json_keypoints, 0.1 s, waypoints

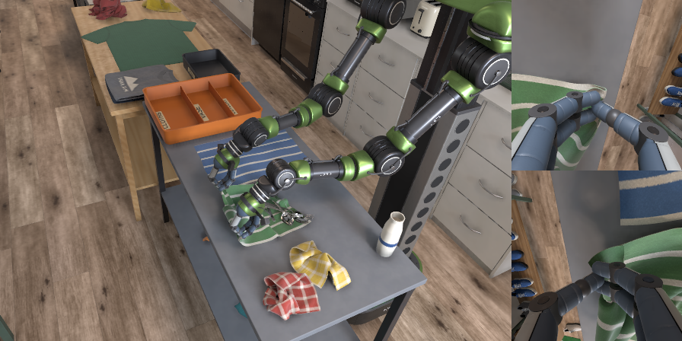R 768 -69 86, 25 0 -97, -97 -1 -25, 0, tips 0 0 141, 12 3 144, -12 3 144. L 782 155 85, 25 0 -97, 96 9 25, 0, tips 0 3 141, 12 -5 144, -12 -6 144. Base. Camera 1150 924 1083, -35 -67 -65, -90 42 5
{"right": {"points": [737.8, -68.9, 202.0, 777.5, -68.8, 88.3, 758.1, -69.0, 83.3], "thumb": [0.0, -0.2, 140.6], "index": [11.5, 3.4, 144.0], "middle": [-11.5, 3.0, 144.2]}, "left": {"points": [751.5, 155.0, 201.4, 791.2, 155.9, 87.7, 771.9, 154.1, 82.7], "thumb": [0.0, 3.2, 140.7], "index": [11.5, -4.8, 143.6], "middle": [-11.5, -6.3, 144.4]}, "base": [0.0, 0.0, 0.000]}

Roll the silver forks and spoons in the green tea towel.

{"right": {"points": [749.0, -68.6, 178.3, 788.3, -68.4, 64.5, 768.9, -68.6, 59.5], "thumb": [0.0, 11.3, 134.3], "index": [11.5, -8.5, 138.0], "middle": [-11.5, -8.7, 138.1]}, "left": {"points": [763.4, 156.3, 175.6, 804.1, 157.2, 62.2, 784.9, 155.4, 57.1], "thumb": [0.0, -14.1, 130.0], "index": [11.5, 12.0, 134.7], "middle": [-11.5, 12.5, 134.4]}, "base": [0.0, -0.1, 0.001]}
